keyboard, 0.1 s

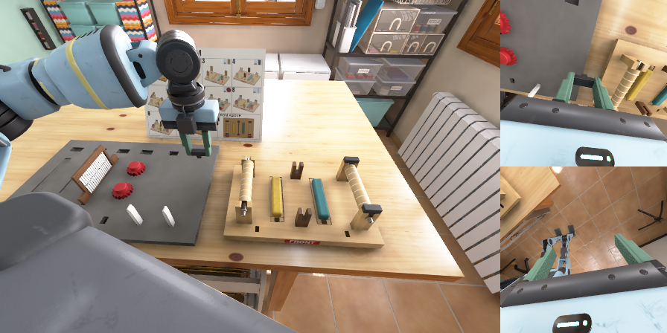R 449 204 0, 0 100 0, 91 0 -40, 110. L -124 329 387, -1 100 -1, 100 1 -6, 35. Base. Head 24 45. Camera 474, 0 71 71, 100 0 0

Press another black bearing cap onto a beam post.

L> d28 r1 w7 x9
